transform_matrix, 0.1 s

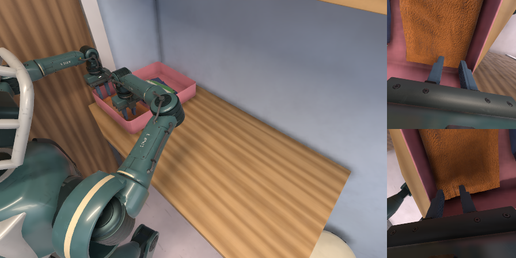R 516 55 835, 5 11 -99, 91 -41 0, 31. L 603 252 835, -4 -7 -100, -91 41 1, 31. Base. Camera -46 -444 1475, 65 22 -72, 34 -94 2
right matrix: 0.410 0.911 0.054 0.516 0.904 -0.413 0.112 0.055 0.124 0.003 -0.992 0.835; gripper: 0.031
left matrix: -0.411 -0.911 -0.038 0.603 -0.908 0.413 -0.071 0.252 0.080 0.005 -0.997 0.835; gripper: 0.031
base: 0.000 0.000 0.000

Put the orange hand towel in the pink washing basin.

right matrix: 0.409 0.911 0.058 0.517 0.904 -0.413 0.109 0.055 0.123 0.008 -0.992 0.842; gripper: 0.033
left matrix: -0.412 -0.911 -0.036 0.603 -0.908 0.413 -0.070 0.252 0.078 0.004 -0.997 0.841; gripper: 0.033
